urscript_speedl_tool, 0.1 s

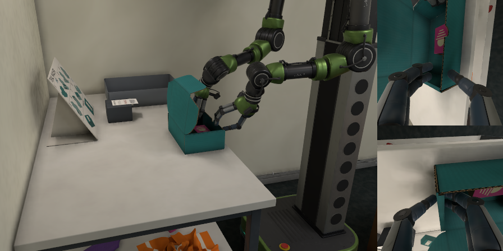R 19 522 1393, -32 93 -19, 34 -8 -94, 9, tips 0 -14 145, 12 12 146, -12 12 147. L 125 489 1215, -73 67 11, 68 71 19, 29, tips 0 23 145, 12 -22 146, -12 -23 147. Base. Camera 1375, 0 38 93, 100 0 0

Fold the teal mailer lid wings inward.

speedl(in_tool([-0.005, 0.001, -0.008, 0.01, 0.01, 0.02]), a=5) # right
rq_move(203) # right
set_thumb([0.000, -0.044, 0.002]) # right
set_index([0.000, 0.052, 0.003]) # right
set_middle([0.000, 0.048, 0.003]) # right
speedl(in_tool([0.043, -0.053, -0.023, 0.25, -0.10, 0.40]), a=5) # left
rq_move(194) # left
set_thumb([0.000, 0.000, 0.000]) # left
set_index([0.000, 0.000, 0.000]) # left
set_middle([0.000, 0.000, 0.000]) # left
set_base([0.000, 0.000, 0.00])
